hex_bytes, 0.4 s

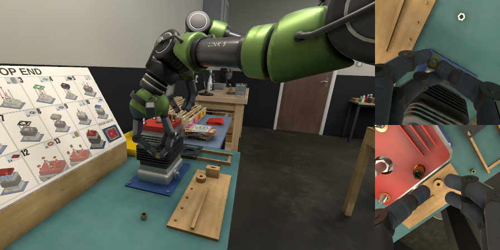R -14 117 611, 6 99 11, 74 -12 66, 16, tips 0 -17 145, 12 16 147, -12 16 147. L -71 197 450, 13 99 -4, -99 12 -11, 0, tips 0 6 143, 12 -14 147, -12 2 142. Base. Camera 354, 1 27 96, 100 -4 0

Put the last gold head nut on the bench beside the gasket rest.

84E7857F0800800800DF580080080080080080080080080080587CBC37DC84AA34FFF800800800800800800800800800800800800
